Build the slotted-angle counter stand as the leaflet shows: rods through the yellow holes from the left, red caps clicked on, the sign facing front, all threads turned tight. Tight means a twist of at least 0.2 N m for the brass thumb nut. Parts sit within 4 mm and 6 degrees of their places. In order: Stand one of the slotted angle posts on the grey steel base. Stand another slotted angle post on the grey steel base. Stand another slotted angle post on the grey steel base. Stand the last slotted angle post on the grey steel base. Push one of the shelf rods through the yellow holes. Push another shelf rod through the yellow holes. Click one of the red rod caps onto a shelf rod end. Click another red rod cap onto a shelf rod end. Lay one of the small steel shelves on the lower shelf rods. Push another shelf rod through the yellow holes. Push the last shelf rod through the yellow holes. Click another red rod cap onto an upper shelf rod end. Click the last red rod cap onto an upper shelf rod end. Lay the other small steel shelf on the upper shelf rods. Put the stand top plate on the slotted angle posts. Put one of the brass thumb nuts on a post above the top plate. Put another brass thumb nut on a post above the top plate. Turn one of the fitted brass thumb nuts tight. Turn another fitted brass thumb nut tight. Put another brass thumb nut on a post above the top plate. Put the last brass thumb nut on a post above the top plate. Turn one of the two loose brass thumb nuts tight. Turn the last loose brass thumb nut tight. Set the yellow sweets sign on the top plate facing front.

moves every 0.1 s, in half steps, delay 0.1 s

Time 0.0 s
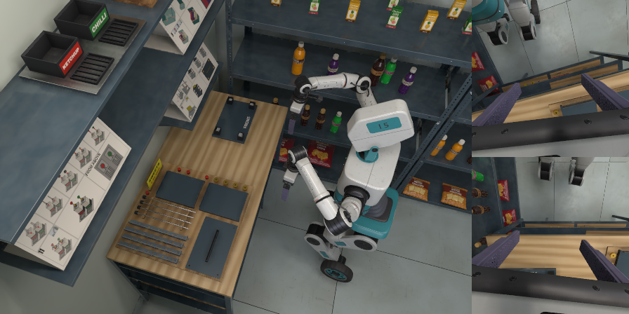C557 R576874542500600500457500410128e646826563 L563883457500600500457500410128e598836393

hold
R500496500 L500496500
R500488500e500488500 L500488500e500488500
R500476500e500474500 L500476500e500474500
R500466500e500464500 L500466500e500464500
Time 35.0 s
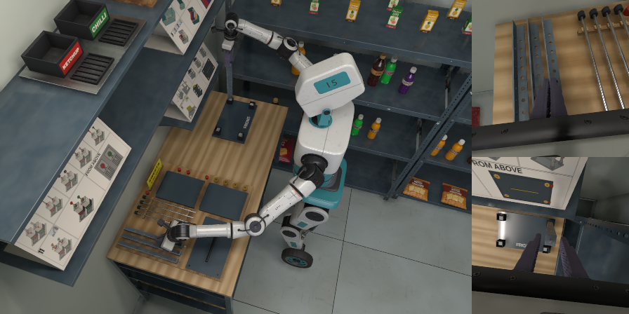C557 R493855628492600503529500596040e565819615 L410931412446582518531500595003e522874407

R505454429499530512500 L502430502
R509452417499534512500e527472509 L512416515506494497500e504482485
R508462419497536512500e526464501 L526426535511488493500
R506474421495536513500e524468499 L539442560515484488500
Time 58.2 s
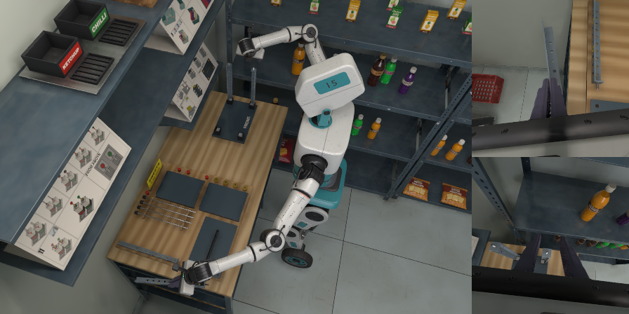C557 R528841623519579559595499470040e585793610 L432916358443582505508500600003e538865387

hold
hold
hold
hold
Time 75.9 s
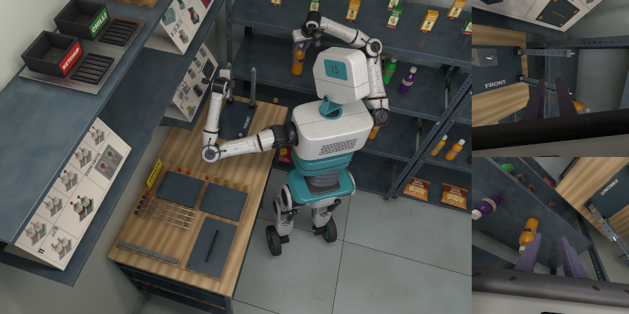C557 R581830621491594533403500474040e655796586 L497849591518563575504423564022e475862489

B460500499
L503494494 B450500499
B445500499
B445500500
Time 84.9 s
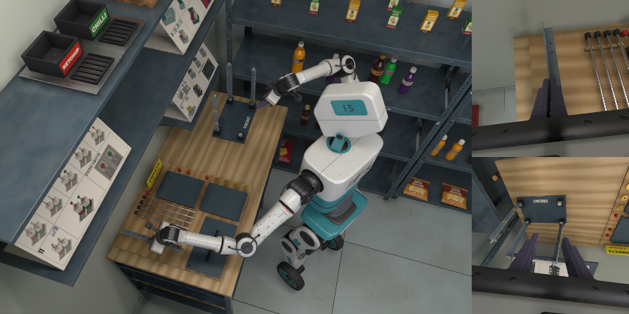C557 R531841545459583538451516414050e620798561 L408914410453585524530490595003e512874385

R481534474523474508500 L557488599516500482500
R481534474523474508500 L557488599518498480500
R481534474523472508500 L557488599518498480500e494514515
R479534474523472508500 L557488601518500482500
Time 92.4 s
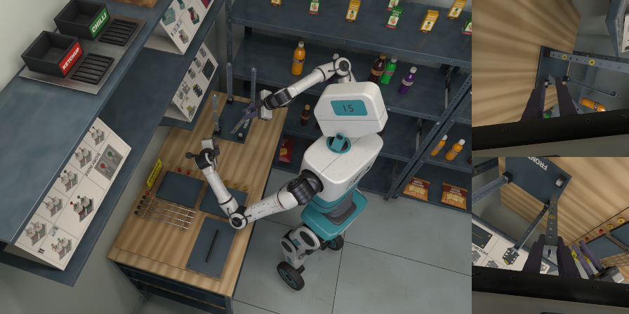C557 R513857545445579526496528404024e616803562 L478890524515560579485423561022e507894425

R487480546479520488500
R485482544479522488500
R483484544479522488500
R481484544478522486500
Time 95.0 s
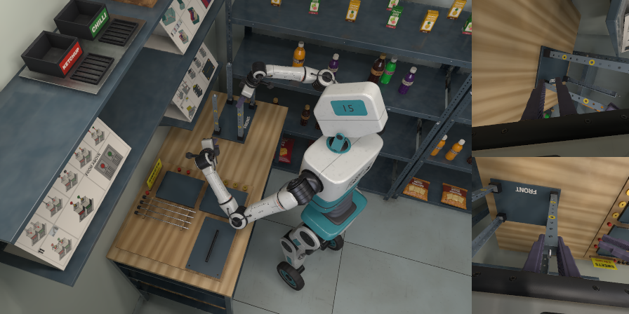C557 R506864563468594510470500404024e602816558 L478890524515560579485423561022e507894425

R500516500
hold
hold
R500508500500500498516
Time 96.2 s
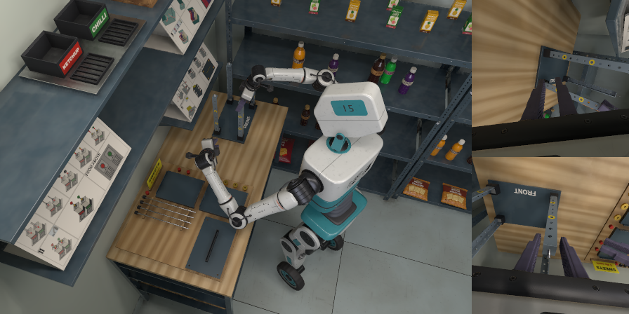C557 R506866563468594510470500405040e601816557 L478890524515560579485423561022e507894425

R519434506
R537440510
R558452520
R573468524e573470549 L500500500
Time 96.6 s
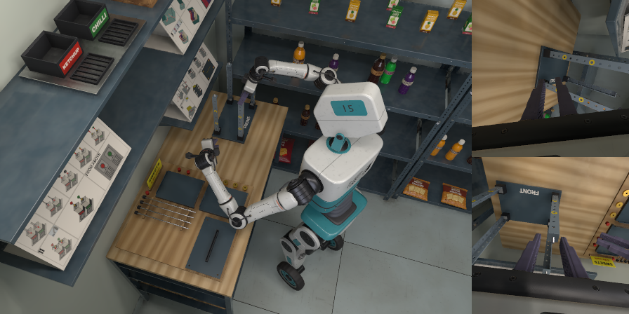C557 R512852564468594510470500404040e608809560 L478890524515559579485422561022e507894425

R579488526
R583508523
R581524524
R573530522
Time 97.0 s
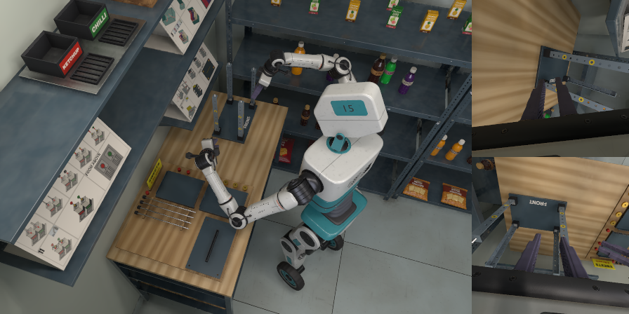C557 R530851570467594511470500405040e627807572 L478890524515559579485422561022e507894425

R544522513
R515510504
hold
hold
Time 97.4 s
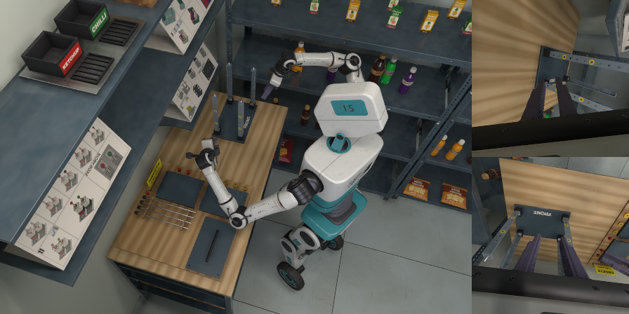C557 R538854572467594510470500404040e632808576 L478890524515559579485423561022e507894425

hold
B500500503
B500500509
B500500516
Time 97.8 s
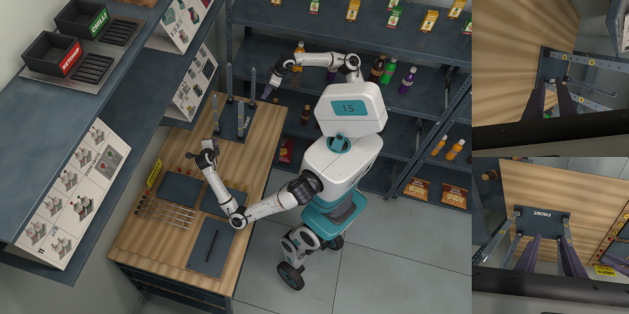C557 R537855572468594510471500404040e631808576 L477890523514560579484423561022e507894423

B500500522
L500500498 B500500528
R498500498 B500500534
B500500540
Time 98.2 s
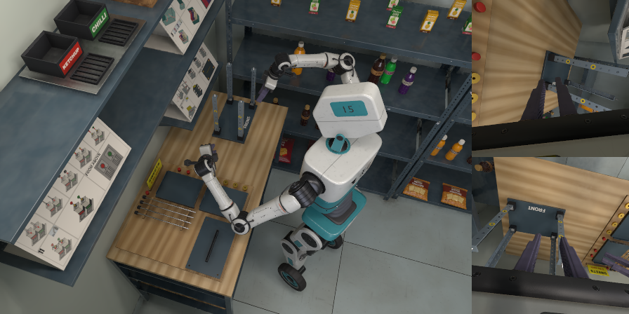C557 R529855565467594507478500402040e621808576 L473890512508560580480423560022e511894413

L500500498 B500500546
B500500551
B500500556
R500498500500498502500 B500500561
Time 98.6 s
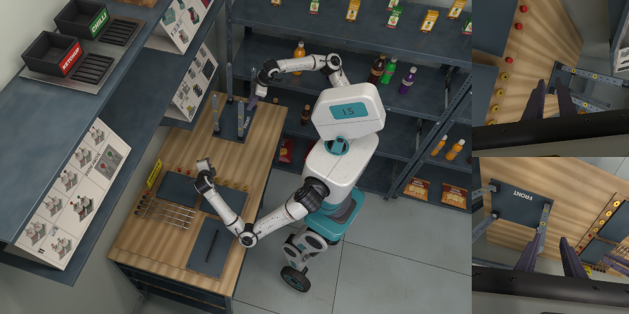C557 R515855550467594502493500400040e603808574 L467890489496560580471422556022e520894397

B500500565
R500500498500500500500 L500500498 B500500568
B500500572
B500500575
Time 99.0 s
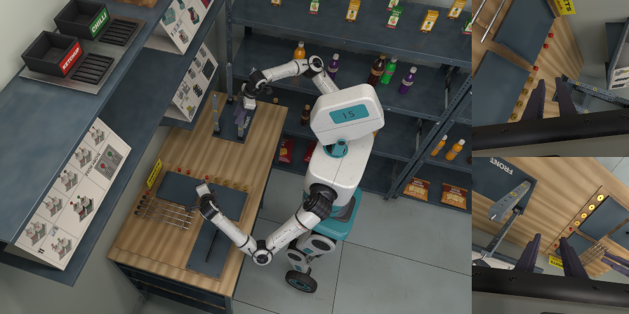C557 R499854526467594495514500401040e580808568 L465890457480559578460422549022e537894377

B500500577
B500500579
B500500581
L500500500500498500500 B500500582
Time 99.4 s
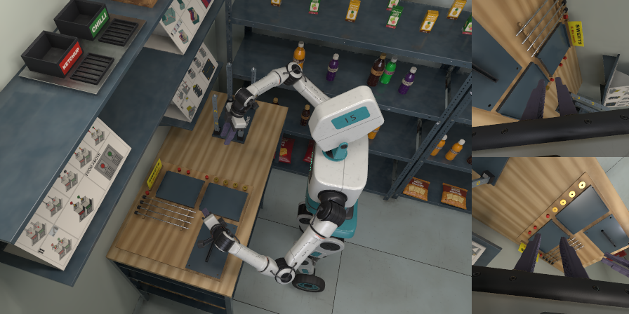C557 R487855495469594487538500407040e555808555 L471890419462559571449422538022e560894359

B500500582
B500500582
B500500582
B500500581
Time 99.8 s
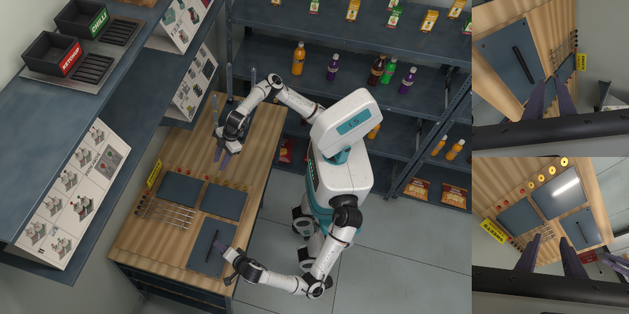C557 R484855460473594480560500420040e534808535 L488890383444559558441422523022e589894347

B500500579
B500500577
B500500575
B500500572
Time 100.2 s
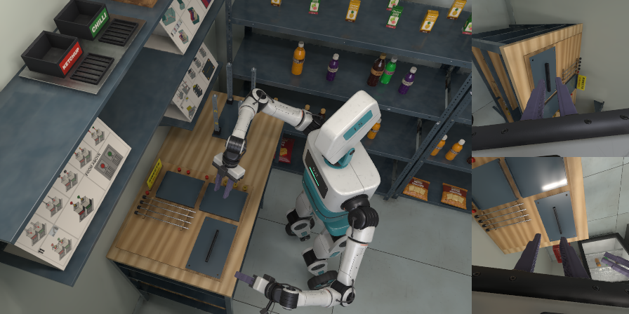C557 R489855426479594474578500437040e519808512 L511890352432559543438422508022e618894342

B500500568
B500500564
B500500560
B500500556
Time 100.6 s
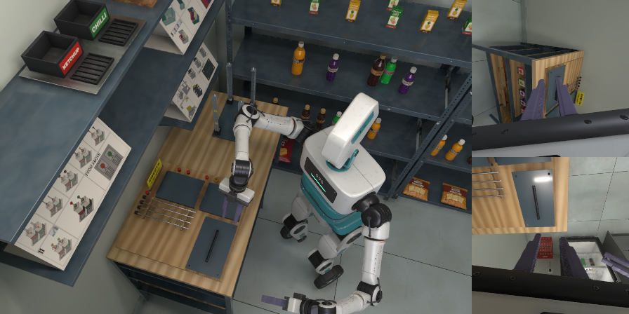C557 R499854399485594470589500455040e512808490 L537890332424559528437422495022e643894344

L498500500 B500500551
B500500545
R498500502 B500500539
B500500534
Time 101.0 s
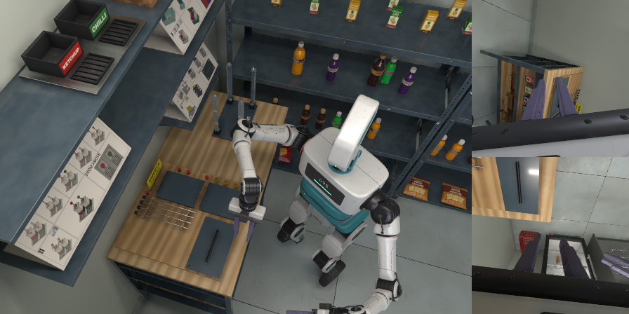C557 R511854382489594468595500469040e509808475 L557890321421559516439422485022e659894349

B500500528
L498500500 B500500522
B500500515
R498500502 L498500502500502500500 B500500509
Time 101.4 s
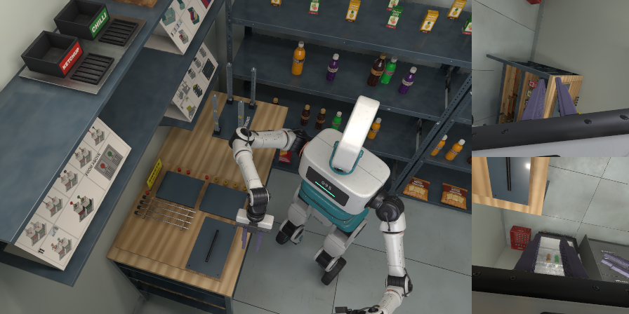C557 R517854373492594467597500477040e508808467 L569890316420559509440422480022e667894352

L498500502
hold
hold
hold
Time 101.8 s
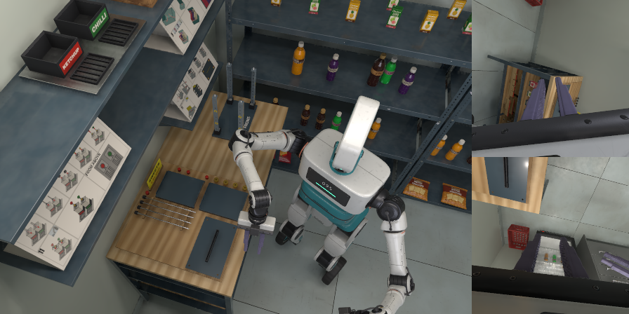C557 R518854373492594467597500478040e508808466 L570890316420559509440422480022e668894352

R471520527500514496477
R441540554499528490500
R429546566497532488500
R430544564497532490500
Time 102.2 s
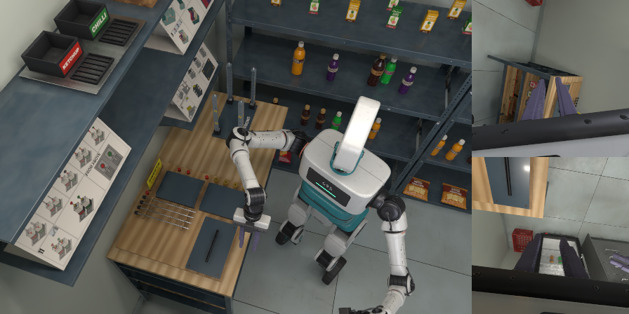C557 R510860380492594467593495465040e501813477 L570890316420559509440422480022e668894352

R434544561499532490500e475524565
R434546561499532488500e479524567
R432544563499534490500
R430544564499534490500
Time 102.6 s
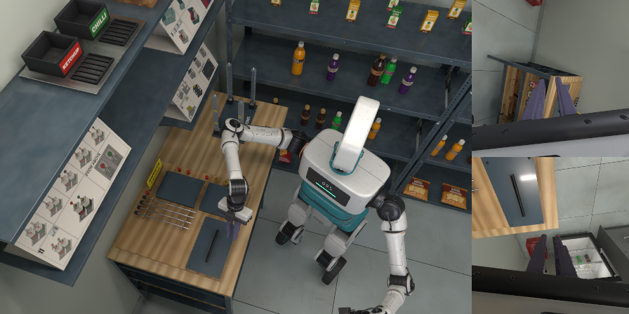C557 R495870394492594467581487443017e496819492 L570890316420559510440422480022e668894352

R432546563499532490500
R432546563499532490500
R432544561499532490500
R432544561499532490500
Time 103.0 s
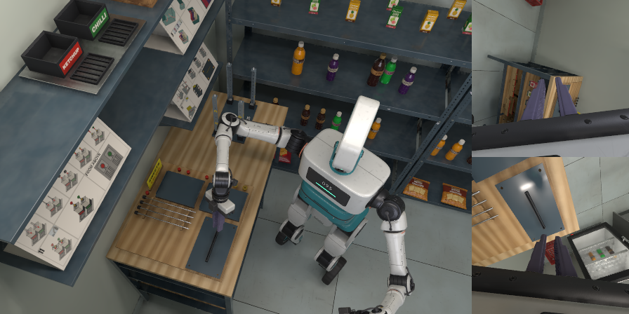C557 R479880409491594468562480424017e494827506 L570890316420559509440422480022e668894352

R432544563499532490500e503522548
R432546563497532490500
R434544561497532490500
R432546563499532490500
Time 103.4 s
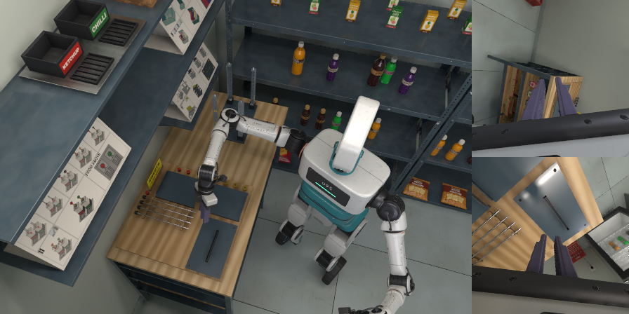C557 R464890423491594468540474412017e495833516 L570890316420559509440422480022e668894352

R432544561499532490500
R432544561499532490500
R432546563499534490500
R432546563497534490500
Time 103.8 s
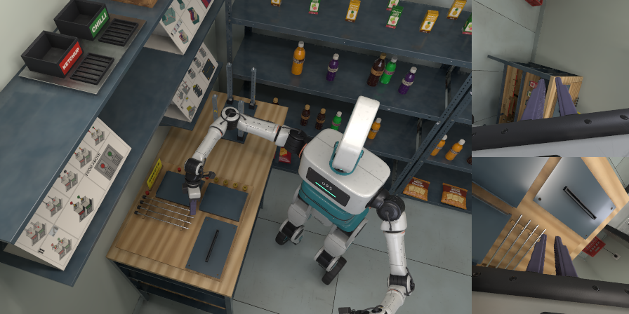C557 R449900437491595470515471405017e496838521 L570890316420559509440422480022e668894352

R432544561497532490500e501510506
R432544561499532490500
R432542561499532492500
R436542561499532492500
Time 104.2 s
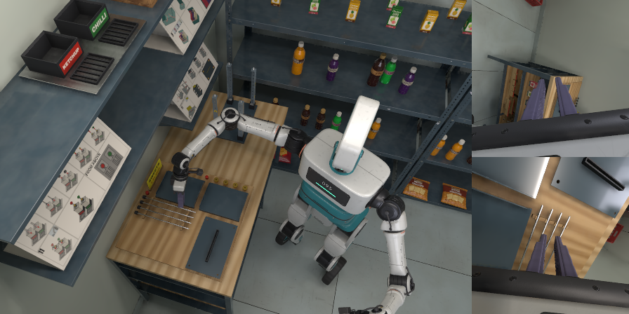C557 R434911451491595470488469406017e495841521 L570890316420559509440422480022e668894352

R450532545499524494500
R469522529500516496500
R483510514
hold
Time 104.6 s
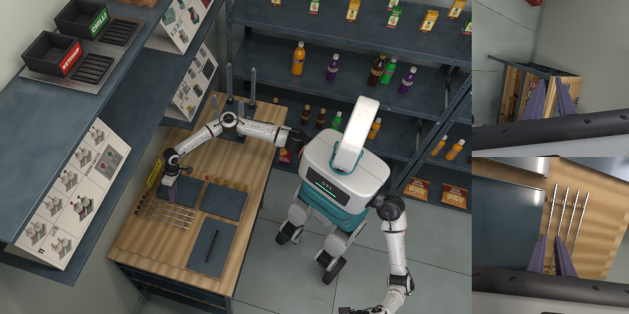C557 R425917460491595471471469409017e494843518 L570890316420559509440422480022e668894352

hold
R500500500
hold
hold
hold
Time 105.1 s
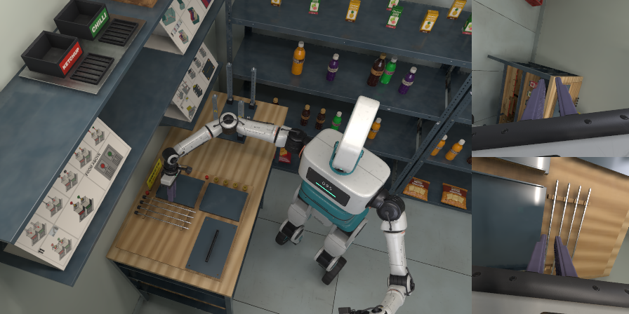C557 R424917460491595471471469409017e494843518 L570890316420559509440422480022e668894352

R502500500
hold
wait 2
R497526494
R497550488500502500500
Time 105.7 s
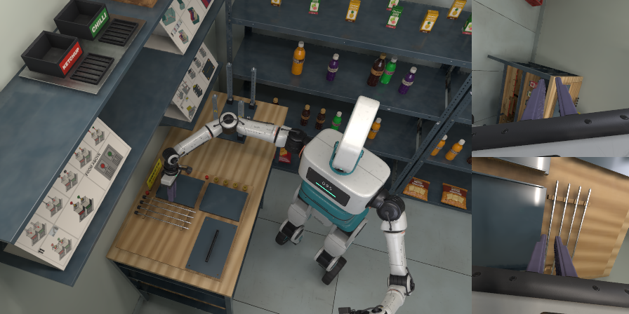C557 R424918460491595471471469409017e494844517 L570890316420559509440422480022e668894352

R497552486
R495542488
R497534488
R497530490
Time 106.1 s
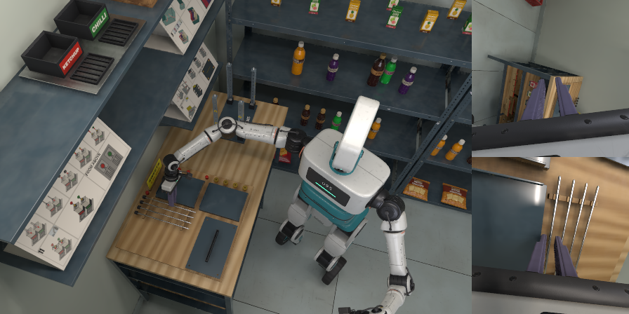C557 R423928457491595471470470409017e493848513 L570890316420559509440422480022e668894352

R497518494
hold
hold
R500498500498500500483
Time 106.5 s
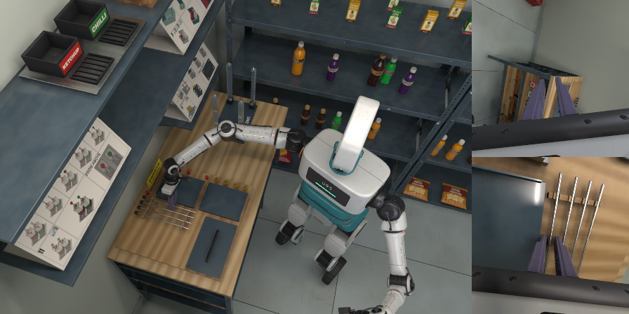C557 R423932456491595471470470409017e493849512 L570890316420559509440422480022e668894352

hold
R500500502500500500500
hold
hold
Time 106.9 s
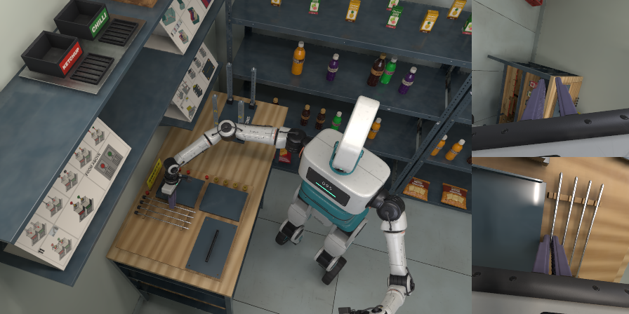C557 R423932456491595470471469410005e493849512 L570890316420559509440422480022e668894352

hold
R500466500
R504434496500502500500e503468510
R514436484502514496500
R527454471501526492500
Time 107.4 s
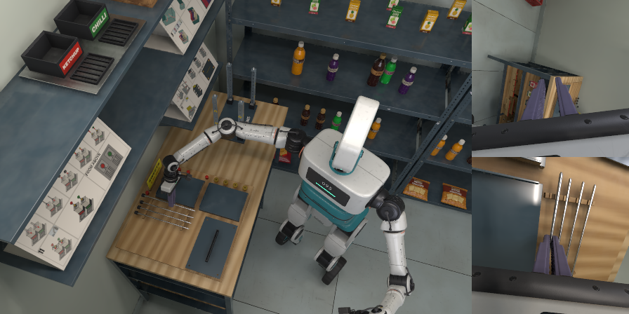C557 R424922455490595470468469410005e493844514 L570890316420559509440422480022e668894352

R532474464499532492500
R534484462499534492500
R536490460499536490500
R536492458499536490500
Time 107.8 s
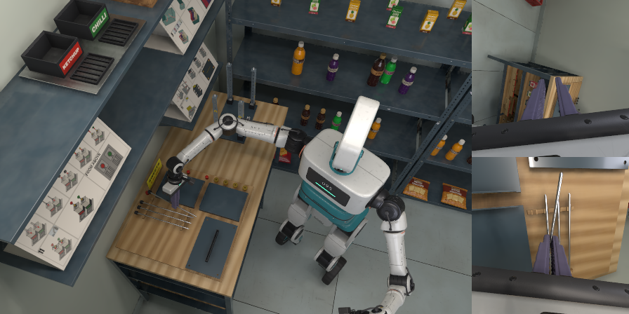C557 R431917447489596473445472421005e494841515 L570890316420559509440422480022e668894352

R536490460499534490500
R536490460497534490500
R536490458497536492500
R536490458497536492500e498482484
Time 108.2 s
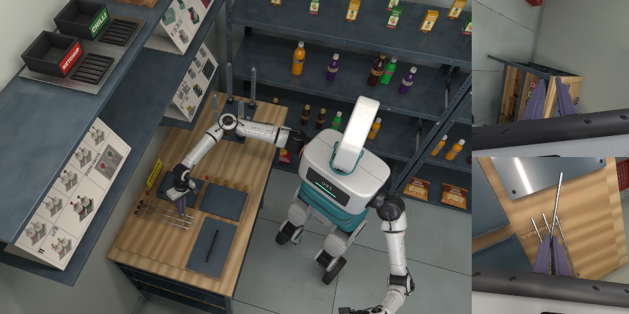C557 R439915438489596475424476440005e493839512 L570890316420559509440422480022e668894352

R536490460497536492500
R536490460497536492500
R536492460497536494500
R536490458497536494500
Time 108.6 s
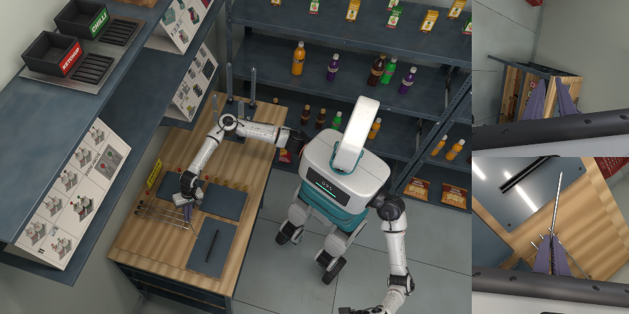C557 R447913429488596476409480464005e493835508 L570890316420559509440422480022e668894352

R536490458497536494500
R536490458495536494500
R534490460495536494500
R534490460493536493500
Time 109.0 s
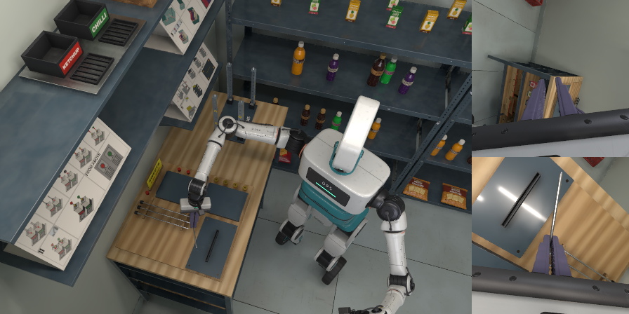C557 R455911420485596478402483492005e493833503 L570890316420559509440422480022e668894352

R536490458493536495500
R536490458493536495500e503480468
R536490458493536495500
R536492458493536495500
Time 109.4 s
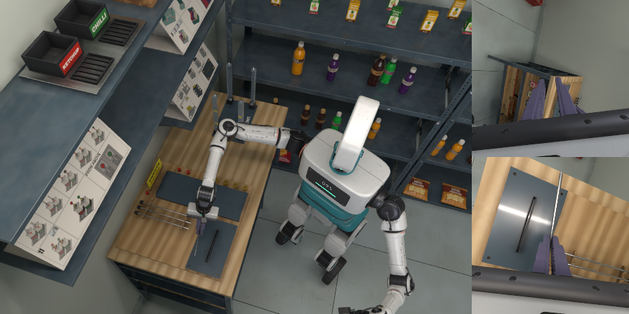C557 R463909410483596477403488520005e493829496 L570890316420559509440422480022e668894352

R536494460493536495500
R534494458491536495500
R534494458491534495500
R536498458491534493500
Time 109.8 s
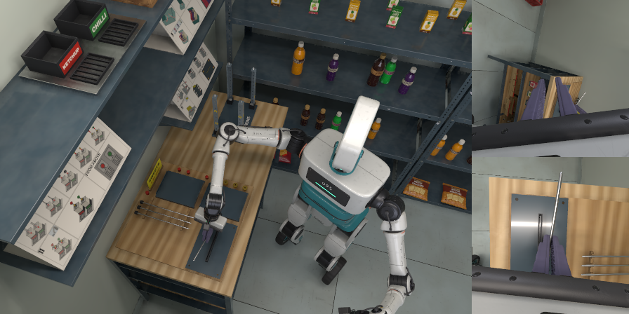C557 R470907401480595477412493547005e494827488 L570890316420559509440422480022e668894352

R536500458489536493500
R536502458489536495500
R536502460489534495500
R534502458489534493500e512488463
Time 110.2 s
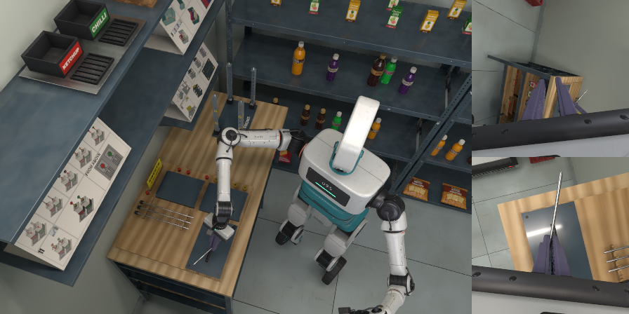C557 R478907392478594475428501569005e496826480 L570890316420559509440422480022e668894352

R534500458489534491500
R534500458489534493500
R536502458487534493500
R536500458487534493500
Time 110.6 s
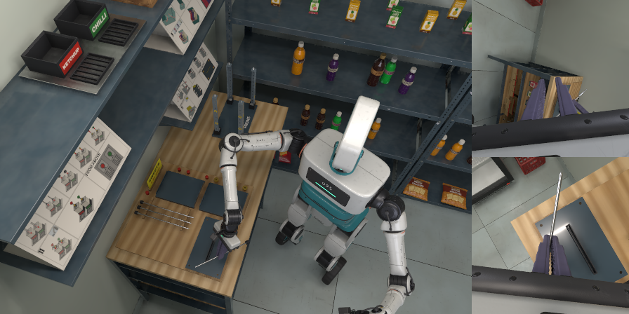C557 R486908382476593473449511585005e499824471 L570890316420559509440422480022e668894352

R534500458487534491500
R534500458485534492500
R534502458485532492500
R536502458485532490500
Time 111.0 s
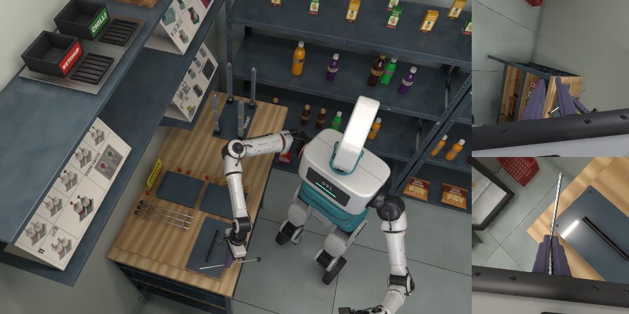C557 R494908373475592470474524594005e502824463 L570890316420559509440422480022e668894352

R536500458485532490500
R538500456485532490500
R543500451485532488500e526498459
R547502447485530488500
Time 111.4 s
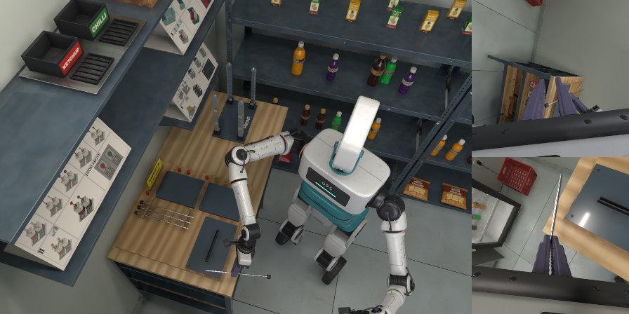C557 R502908363474590466500536593005e506825455 L570890316420559509440422480022e668894352

R552500442485530488500
R560500435482528486500
R563500433482528484500
R563500433482526484500
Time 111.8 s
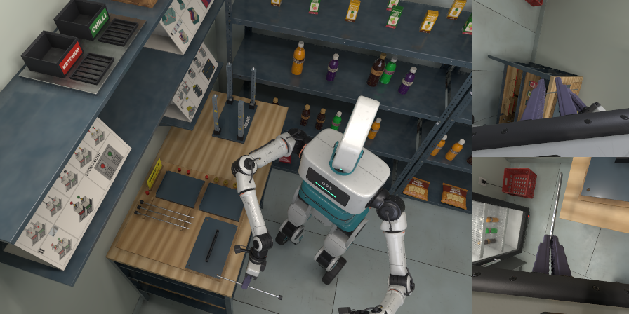C557 R514909349475588461525545585005e514828444 L570890316420559509440422480022e668894352

R549502449487520487500
R531500467489512493500
R514498484494506497500
hold
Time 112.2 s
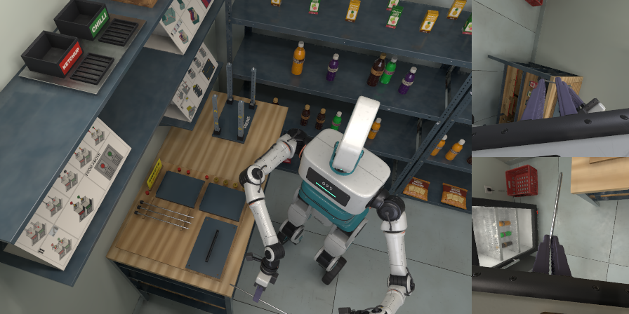C557 R524909339476587456540550577005e519830438 L570890316420559509440422480022e668894352

R500500500
hold
hold
B500500496
B500500489
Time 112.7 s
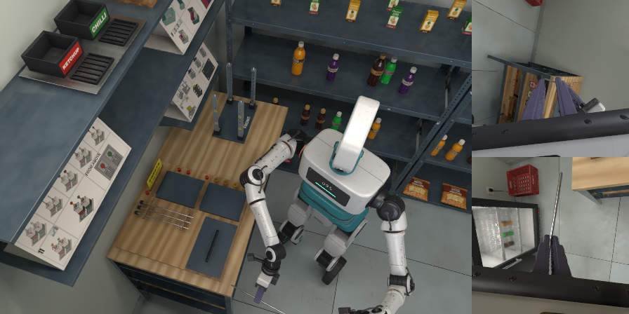C557 R524909339476586456541550576005e519830439 L570890316420559509440422480022e667894352

B500500481
B500500474
L498500500 B500500467
R498500502 B500500459
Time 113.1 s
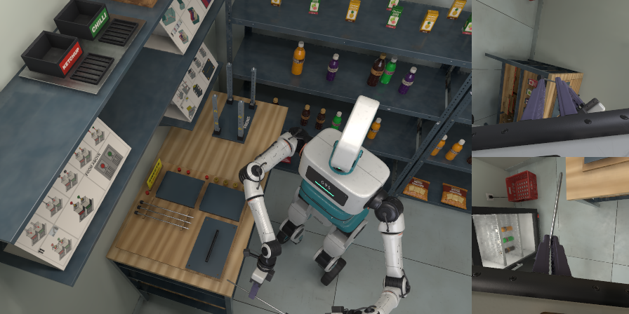C557 R516909346473586457546550573005e518830447 L560890319421559515439422484022e658894348

L498500502 B500500453
B500500447
B500500441
R500498500500502500500 B500500436
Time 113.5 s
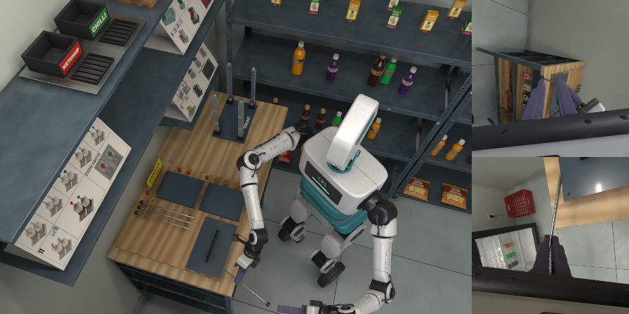C557 R499909364467586462556550566005e516830464 L539890331424559527437422494022e639894344

L498500500 B500500432
R500500502 B500500428
R500500502 B500500425
L500498502 B500500423
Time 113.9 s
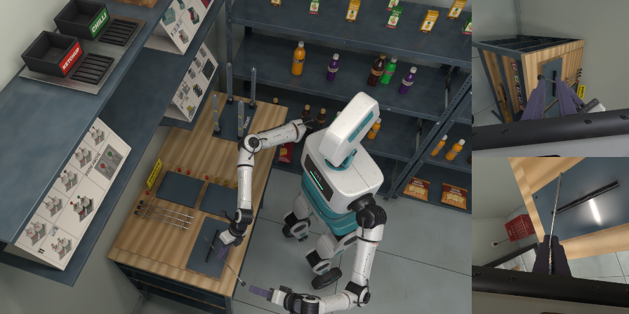C557 R480909393459586470570550551005e519830487 L512890352432559543437422508022e612894343

B500500421
B500500419
L500500500 B500500419
B500500419
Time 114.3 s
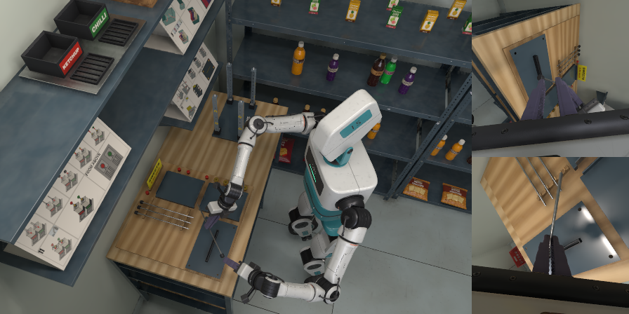C557 R467909430453586481580550532005e528830512 L488890382445559558441422523022e582894349

B500500420
B500500422
B500500425
B500500429
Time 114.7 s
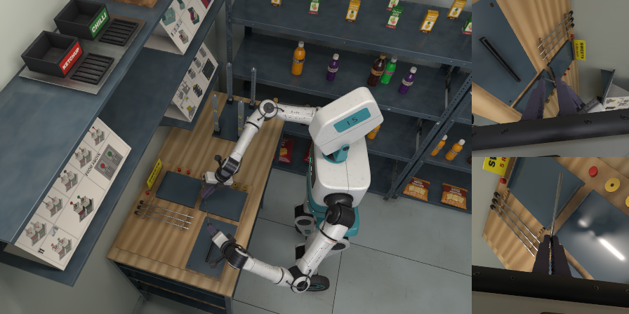C557 R463909469450586493586550512005e543830533 L472890418461559570449423537022e555894362

B500500433
B500500437
B500500441
L500500498 B500500447
